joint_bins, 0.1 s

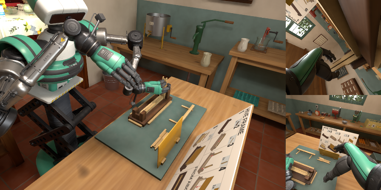R joints 79 57 -34 127 67 -91 80, 488 -149 333, 20 46 -87, 96 -25 9, 96, tips 15 -12 123, 21 106 124, 4 106 125, -13 107 122, -28 104 102. L joints 102 26 -122 105 9 -115 34, 560 222 131, 24 97 0, -97 24 0, 39, tips 15 -20 124, 24 -74 126, 6 -74 125, -10 -41 65, -21 -39 59. Torso joints 206. Base. Camera 729 -674 629, -26 80 -54, 93 35 7

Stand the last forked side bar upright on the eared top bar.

129 127 127 128 127 127 128 255 128 128 128 128 128 128 128 128 128 128 128 128 128 128 128 136 122 128 128 142 131 133 107 128 128 128 128 128 128 128 128 128 128 128 128 128 128 128 128 128 128 128
